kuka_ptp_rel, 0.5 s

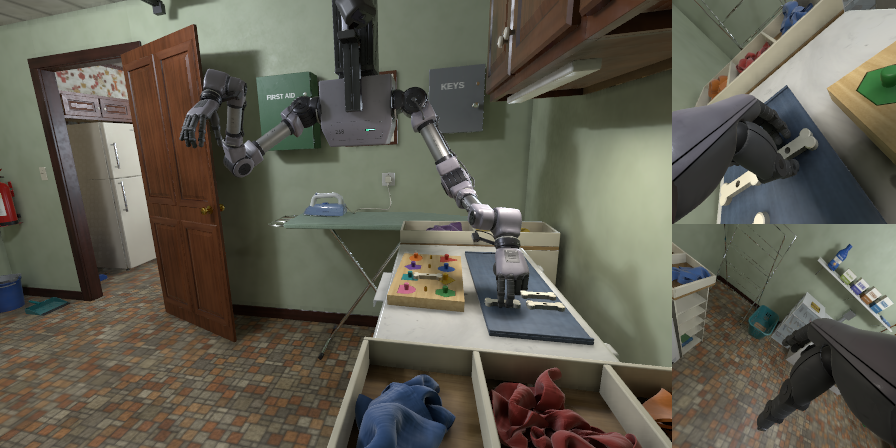R joints 36 42 127 48 -115 26, 486 -386 488, 0 0 -100, 100 0 0, 96, tips 15 -12 123, 26 105 124, 5 106 125, -16 106 122, -40 102 103. L joints 7 27 73 34 -46 -13, 500 475 30, 0 0 -100, -100 2 0, 33, tips 15 -23 125, 23 -71 126, 5 -71 125, -11 -40 66, -27 -38 60. Torso joints 792. Base. Camera 1447 275 460, -94 -26 -22, -25 97 -5

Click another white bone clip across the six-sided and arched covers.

L: PTP_REL {A1 0.20, A2 -0.16, A3 -0.66, A4 0.10, A5 0.37, A6 -0.42}
L: GRIP(30.5)
L: SET_thumb({thumb_x 0.0, thumb_y -1.7, thumb_z 0.2})
L: SET_index({index_x -0.5, index_y 3.4, index_z -0.2})
L: SET_middle({middle_x 0.0, middle_y 2.5, middle_z -0.2})
